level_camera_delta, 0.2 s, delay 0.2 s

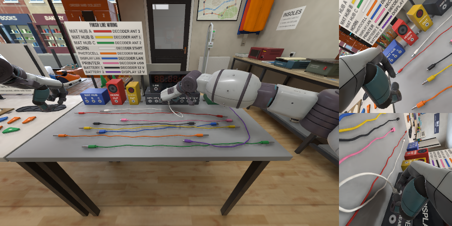R -3 347 661, 2 75 66, -100 1 2, 0, tips 24 44 133, 27 73 136, 9 56 78. L -496 247 432, -26 96 10, -1 10 -100, 5, tips 24 -40 133, 26 -77 135, 9 -54 93. Base. Head 0 33. Camera 396, 0 55 84, 100 0 0

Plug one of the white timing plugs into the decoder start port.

R502517516500500500501t500507497i501493497m500499501 L500500500500500500501t500501500i500500500m500500500
